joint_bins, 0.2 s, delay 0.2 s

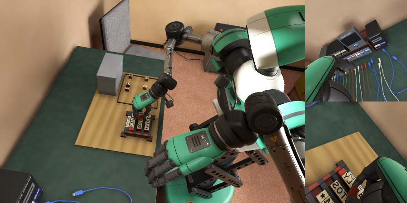R joints 75 55 -89 130 36 -75 77, 424 -113 89, -1 0 -100, 100 8 -1, 7, tips 16 31 124, 15 61 125, 6 44 67, -10 40 59, -21 40 53. L joints 104 68 -53 109 84 -104 37, 437 300 450, 0 0 -100, -100 0 0, 96, tips 15 12 123, 21 -106 124, 4 -106 125, -13 -107 122, -28 -104 102. Torso joints 282. Base. Camera 583 498 902, -21 -64 -74, -98 18 12

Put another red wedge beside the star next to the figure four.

121 116 125 120 121 118 144 0 128 128 128 128 128 128 128 129 127 128 128 128 128 128 128 128 128 128 128 128 128 128 255 128 128 128 128 128 128 128 128 128 128 128 128 128 128 128 128 128 128 128
